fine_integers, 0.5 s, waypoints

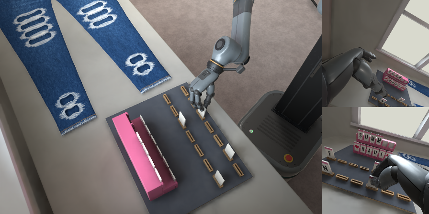R 501 -252 80, 29 34 -89, 91 -39 14, 0, tips 17 37 123, 24 53 124, 6 53 125, -13 40 65. L 528 152 398, 23 -85 -47, -96 -26 0, 96, tips 17 13 122, 29 -106 124, 6 -107 125, -18 -107 121. Camera 950 14 946, -34 -37 -86, -69 72 -4
50064,-25221,7958,-24317,-16600,-6683,0,1691,3719,12303,2403,5308,12419,560,5328,12464,-1313,4008,6456,52793,15154,39801,17960,-13695,10792,9600,1684,1261,12197,2906,-10594,12350,560,-10686,12460,-1800,-10704,12098

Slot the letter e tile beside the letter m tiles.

54391,-27022,14217,-24011,-16522,-6925,0,1823,5037,11853,2355,4689,12161,560,4604,12097,-1316,4009,6033,52768,15162,39815,17959,-13687,10793,9600,1683,1261,12197,2905,-10594,12350,560,-10685,12460,-1800,-10705,12098
